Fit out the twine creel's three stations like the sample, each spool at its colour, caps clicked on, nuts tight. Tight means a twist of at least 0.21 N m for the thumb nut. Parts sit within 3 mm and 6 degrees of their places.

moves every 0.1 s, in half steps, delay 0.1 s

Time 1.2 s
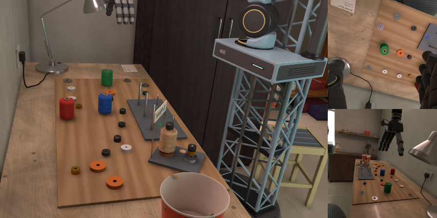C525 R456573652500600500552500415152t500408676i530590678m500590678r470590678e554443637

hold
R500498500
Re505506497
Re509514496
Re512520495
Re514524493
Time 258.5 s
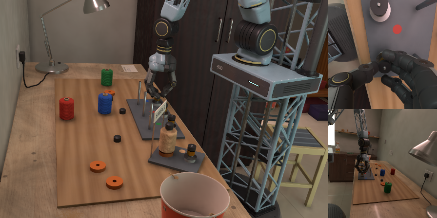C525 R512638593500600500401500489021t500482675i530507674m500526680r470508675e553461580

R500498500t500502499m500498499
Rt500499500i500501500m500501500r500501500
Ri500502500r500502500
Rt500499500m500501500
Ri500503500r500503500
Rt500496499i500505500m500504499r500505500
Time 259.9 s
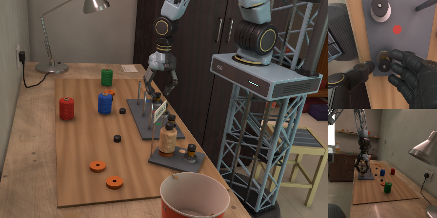C525 R512636593500600500401500485033t500472676i530525678m500528678r470525678e556460580

R494464500500478500500t500495500i500506500m500504500r500506500
R494454500t500492500i500509500m500508500r500509500
R484432506t500489500i500511500m500511500r500511500
R470418513500498500500r500508500
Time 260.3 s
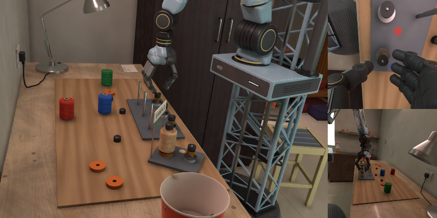C525 R510628593500600500404500473042t500467676i530531678m500532678r470532678e566455583

R444430524
R421456533502498501500
R403492538502498501500t500499500
R398518541500496500500e412538474
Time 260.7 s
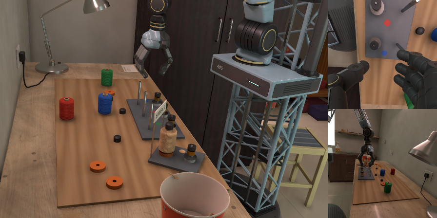C525 R497615598500600500404500471055t500460676i530538678m500538678r470538678e565455585

R397534543e399548477
R398542541499498502500
R402548540501498502500
R407552539501496502500
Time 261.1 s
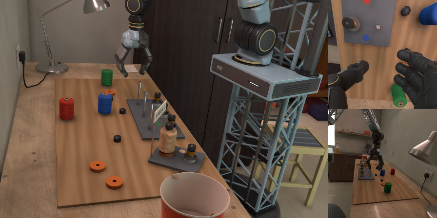C525 R479621606500600500405500469055t500460676i530538678m500538678r470538678e549463582

R412562534499496502500
R425568532499498504500
R446568525499498504500
R465562513
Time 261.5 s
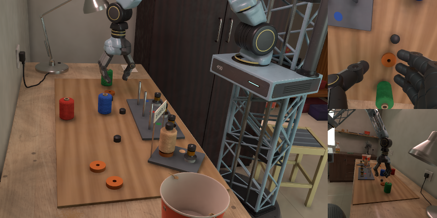C525 R460636615500600500406500467055t500460676i530538678m500538678r470538678e526478585

R484548506
R493532502
R498516499
hold
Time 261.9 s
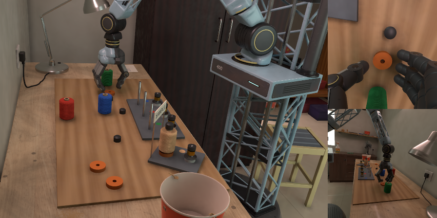C525 R456644616499600500406499466055t500460676i530538678m500538678r470538678e520483587

hold
hold
R502506499
R502514499
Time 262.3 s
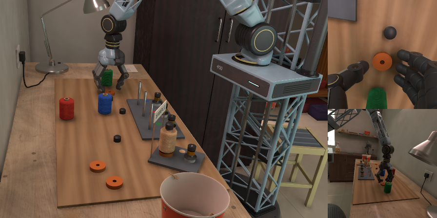C525 R456645616499600500406499467055t500460676i530538678m500538678r470538678e520483587

R502520501
R500520500
R501516498
R500510500t500502500i500498500m500498500r500498500
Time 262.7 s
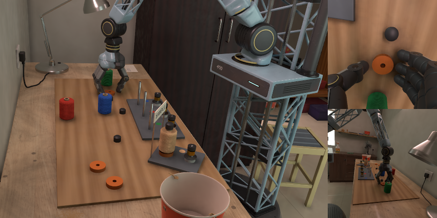C525 R457649616499600500406499466055t500460676i530538678m500538678r470538678e518485587

R500506500t500505500i500495500m500495500r500495500
Rr500495500
R500502500t500505500i500495500m500495500r500495500
Rt500506500i500495500m500495500r500495500
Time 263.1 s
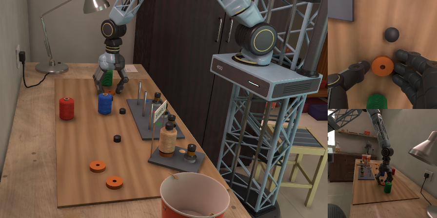C525 R457650616499600500406499466048t500462676i530533678m500534678r470533678e517485587

Ri500495500m500495500r500495500
Rt500506500m500496500
Rt500502499i500501500m500499500r500499500
Rt500505498i500500499m500498499r500499499
Rt500507498i500499499m500497499r500499499
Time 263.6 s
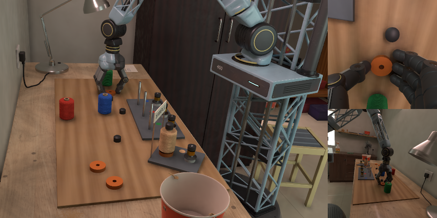C525 R457650616499600500406499466044t500464676i530530678m500531678r470529678e517485587

R500498500i500498500
R500494500m500496499r500499500
R500484500m500495499
R502470501500498500500i500499500m500494499r500499500e518484488
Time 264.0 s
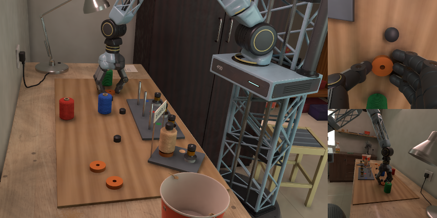C525 R457649616499600500406499466042t500467676i530528678m500532678r470528677e518485587

R507444496500490500500m500493499r500499500
R514420485500480500500i500499500
R529412479500472500500
R542420466500466500500
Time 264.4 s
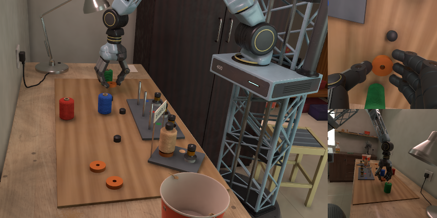C525 R460634613498600499411498455042t500467676i530527678m500532679r470527677e529475586

R553434456501462498500
R562444448501462498500
R566454445501462498500
R569462442501462498500
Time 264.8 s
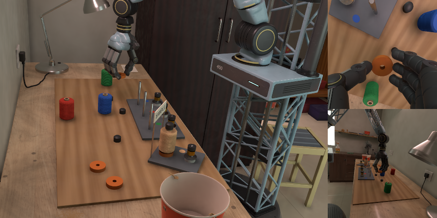C525 R472622603498600499426498433042t500467676i530527678m500532679r470527677e545464587

R572470441501462498500
R572474441500464500500
R564482447500472500500
R553492458501480498500
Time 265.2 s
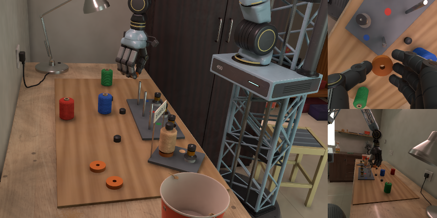C525 R486616591498600499445498416042t500467676i530527678m500532679r470527677e560457588

R532506473501490498500
R517514484499496498500
R506510493
hold
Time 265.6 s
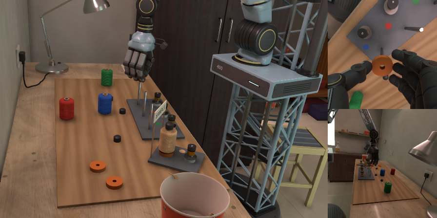C525 R491618587499600499449499414042t500467676i530527678m500532679r470527677e561456587

hold
hold
R500506500e498502491
R502510501
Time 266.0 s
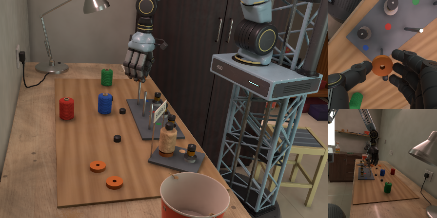C525 R491618587499600499449499414042t500467676i530527678m500532679r470527677e561456587

R502512501
R499510502
R500510500
R501510498
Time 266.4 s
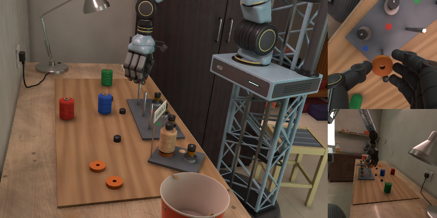C525 R491621587499600499449499414042t500467676i530527678m500532679r470527677e559457586

R502508501
hold
R500502500
hold
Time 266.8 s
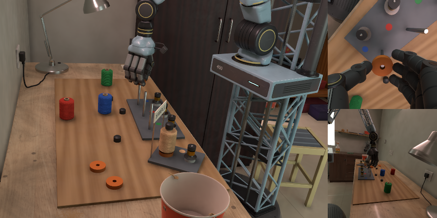C525 R491622587499600499449499414042t500467676i530527678m500532679r470527677e558458585

Rm500492498r500499500
R499508502
R500524500
R500538500
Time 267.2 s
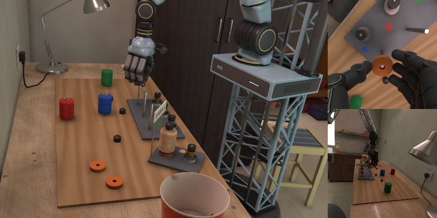C525 R491624587499600499449499414042t500467676i530527678m500532678r470526677e556459585

R500546500
R500548500
R500552500
R500552500
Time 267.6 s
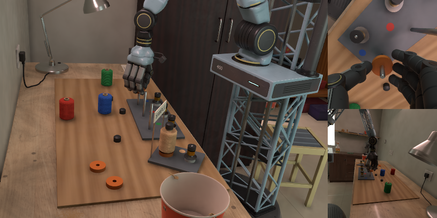C525 R491634587500600499449499414042t500467676i530527678m500532678r470526677e547464583

R499550502
R500544500
R500538500
R501530498t500502500m500496499
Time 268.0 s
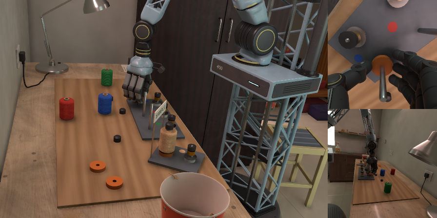C525 R491644587500600499449499414042t500467676i530527678m500532678r470526677e538469583

R500520500t500501500m500499500
R500510500t500499500i500501500m500501500r500501500
Rm500501500
Rt500499500i500502500m500501500r500502500
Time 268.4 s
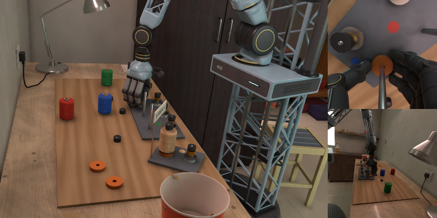C525 R491647587499600499449499414045t500465676i530527678m500533679r470526677e536471583

Rt500498500i500502500m500501500r500502500
Rt500495500i500506500m500505500r500506500
Ri500507501m500504500r500508501
Rt500497500i500507500m500502499r500507500
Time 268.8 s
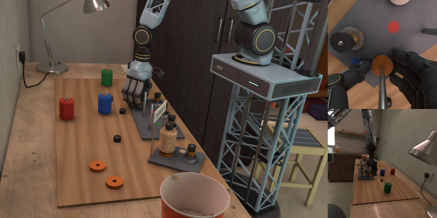C525 R491647587499600499449499414051t500462676i530532678m500537679r470531678e536470583

Rt500499500i500504500r500505500
Rr500503500
R500496500
R500486500
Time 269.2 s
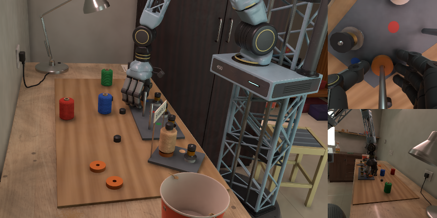C525 R491646587499600499449499414052t500461676i530536678m500536678r470536678e536470583

R502470501
R502446501
R500418500e576456496
R500402500
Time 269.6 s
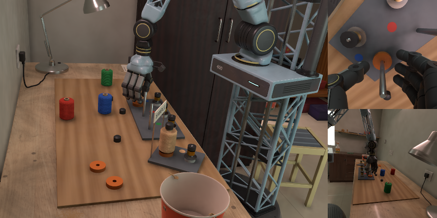C525 R491636587499600499449499414052t500461676i530536678m500536678r470536678e546464583

R501396498
R498404491t500499500i500502500m500502500r500502500
R496418478
R491444450
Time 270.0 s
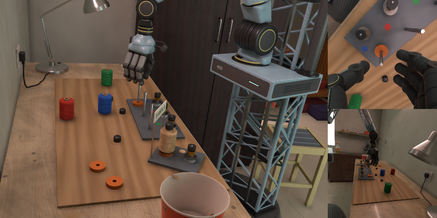C525 R491616585499600499449498414053t500461676i530537678m500537678r470537678e563456586

R486470422t500499500
R481494400
R481512393
R481522393
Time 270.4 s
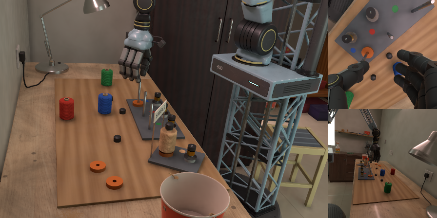C525 R487613569499600499449499414055t500460676i530538678m500538678r470538678e565456582

R481526393
R483528394
R482528396e480532437
R482530396
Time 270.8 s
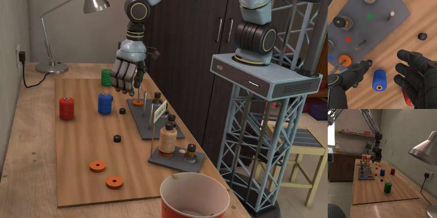C525 R483619545500600500449500414055t500460676i530538678m500538678r470538678e558464566

R481530393
R481528395
R480528397
R482528396
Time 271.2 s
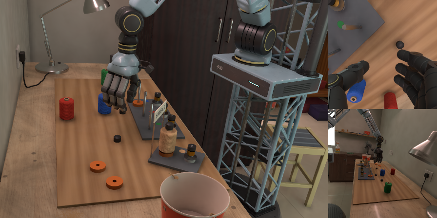C525 R478625523500600500449500414055t500460676i530538678m500538678r470538678e553472553

R482530396
R482528396
R482528396e489550439
R481528395e491554440
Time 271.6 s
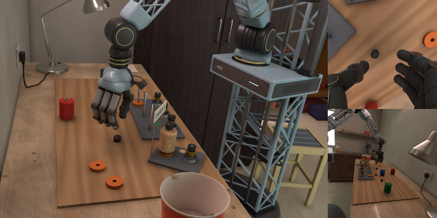C525 R474631501500600500449500414055t500460676i530538678m500538678r470538678e550483540

R482530396498500501500e489556441
R481532400
R482532404
R486534415
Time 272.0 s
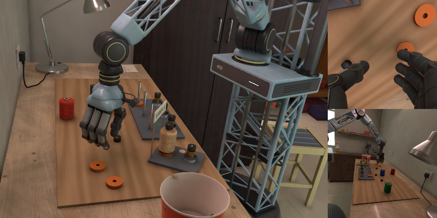C525 R470638480500600500449500414055t500460676i530538678m500538678r470538678e547495528

R487532432
R490528454
R495524472
R499516487
